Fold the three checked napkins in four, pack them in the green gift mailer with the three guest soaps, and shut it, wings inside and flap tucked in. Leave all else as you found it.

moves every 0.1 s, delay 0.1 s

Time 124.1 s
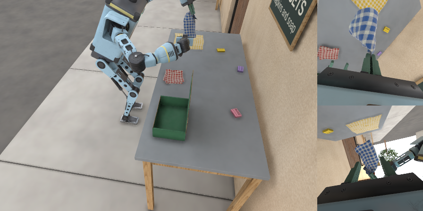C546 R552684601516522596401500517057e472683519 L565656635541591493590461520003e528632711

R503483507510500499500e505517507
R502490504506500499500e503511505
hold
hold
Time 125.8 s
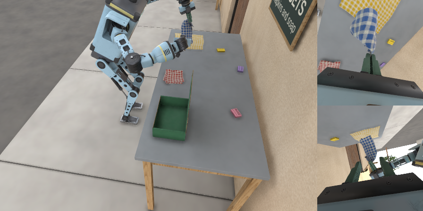C546 R547687591516540590401500517054e467682517 L564680652533594495593468519003e532645730

R493512487488499503500 L497526509501500504500
R494512487487499502500 L497524506501500503500
R495511488487500502496 L498523504501500503500
R496511490488500502500e500490499 L497523501502500503500e502508500
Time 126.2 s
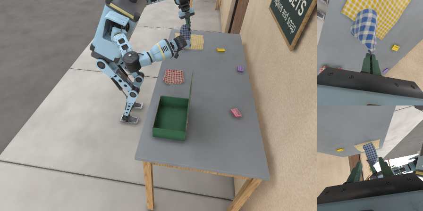C546 R544692585514557581401500517049e465679515 L563691656528596495594473519003e532651734

R497510491488500502500 L496522498503500503500e502506495
R498510492490500502500 L496519493504500502500e503506489
R498510493492500502500 L496518488504500502500e504506482
R499508494494500501500 L496517485504500502500
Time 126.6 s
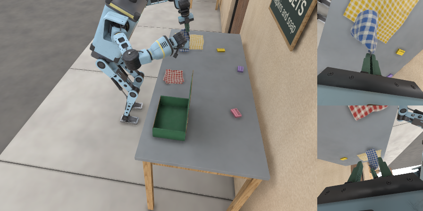C546 R542697580512570570401500517045e465676515 L562701655524597499596476518003e534655731

R499508495495500501500 L495519484504500502500
R499508495495500501500 L495520483504500501500
R499507495496500501500 L495521482503500500500
R500507495496500500500 L495522481503500500500
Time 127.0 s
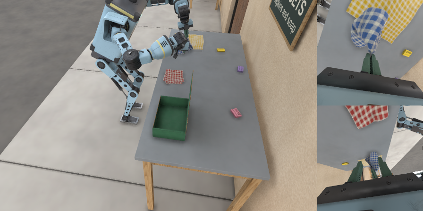C546 R542700578511576564401500517045e466675515 L560709648521598506596478517003e535658722

R500507495495500500500 L495523479503500501500
R499507495495500501500 L495524478
R499507495495500501500 L495524477502500500500
R500507496495500501500 L495522478503500500500e497509471
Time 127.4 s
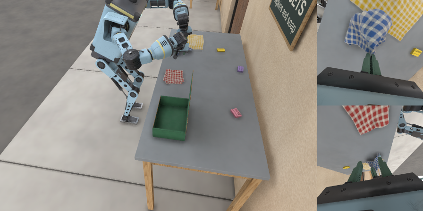C546 R541704576510581558401500517045e466675515 L558719639520597510596478516003e536664711

R500507496495500501500 L495521479503500500500e496507472
R500507496495500501500 L495518481502500500500
R500506496496500501500 L495516482
R500506496496500501500 L496514484501500500500
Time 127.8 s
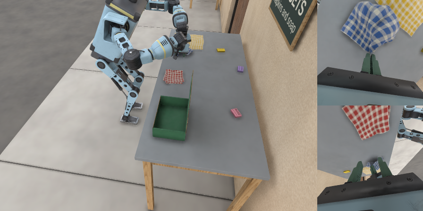C546 R541707574509585552401500517045e467675515 L555729630520597514596478515003e534668699

R501507496495500501500 L496514485
R501506497495500501500 L496513485
R501505497495500500500 L497513485501500500500
R501505497495500500500 L497512486
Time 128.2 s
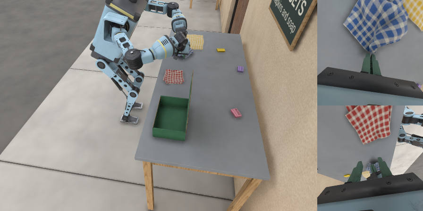C546 R542709572507588546401500517045e468675516 L554735623520597515596478515003e532672691

R501505497495500501500 L496511487
R501505497495500501500 L497510488
R502505498495500501500 L497509489501500499500
R502505498496500501500 L497507490
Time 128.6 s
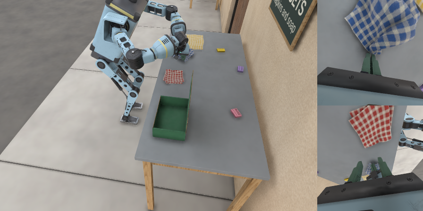C546 R542712571507592539401500517045e470675517 L552740617520597516596478515003e529675684

R502504498497500501500e504496502 L498505492501501500500
R501502499498500500500 L499503495
R501501500498500500500 L499501497500500500500
R500501500
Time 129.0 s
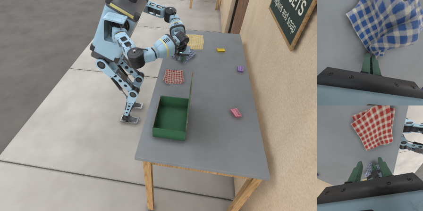C546 R543713570506594535401500516045e471674517 L551742613520596517596477514003e526676679

L500500500
hold
hold
L500500500500500500508
hold
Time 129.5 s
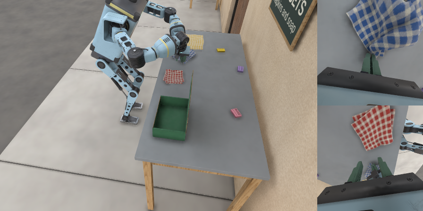C546 R543713570506594534401500517045e472674518 L551742613520596517596477514003e526677678

hold
hold
hold
hold
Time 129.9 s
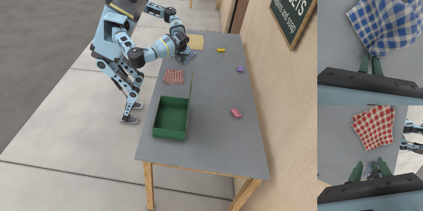C546 R543713570506594534401500517045e472674518 L551742613520596517596477514011e526677678

L500500500500500500511
hold
hold
hold
L500497499500500500509
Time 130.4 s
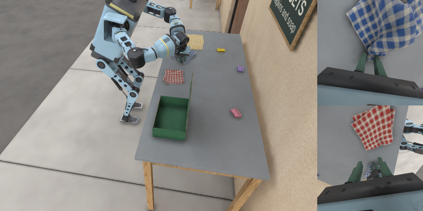C546 R543713570506594534401500517045e472674518 L551742613520596517596477514022e526677678

L499492498
L499486497500500500509
L500482497
L500480498499501501503
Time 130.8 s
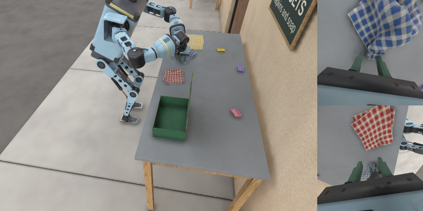C546 R543713570506594534401500517045e472674518 L551739612520596517596477514040e526675678

L500481500498502503500
L500482503497503504503e506488510
L500483504496503505500
L500483506497503505504
